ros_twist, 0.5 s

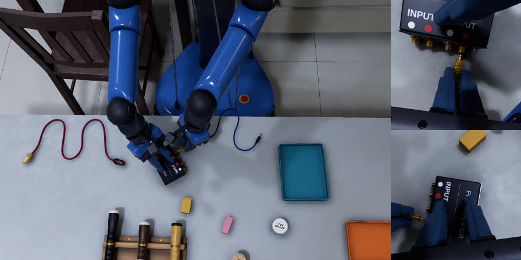R 605 -73 53, 30 42 -86, 82 -57 1, 29. L 533 -15 23, 17 -22 -96, -81 -59 0, 11. Camera 936 137 1151, -37 -11 -92, -12 99 -7

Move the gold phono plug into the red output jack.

right_twist: {linear: {x: 0.000, y: 0.000, z: 0.000}, angular: {x: 0.00, y: 0.00, z: 0.00}}
right_gripper: {position: 0.030}
left_twist: {linear: {x: 0.011, y: -0.018, z: 0.000}, angular: {x: -0.01, y: -0.01, z: 0.00}}
left_gripper: {position: 0.000}
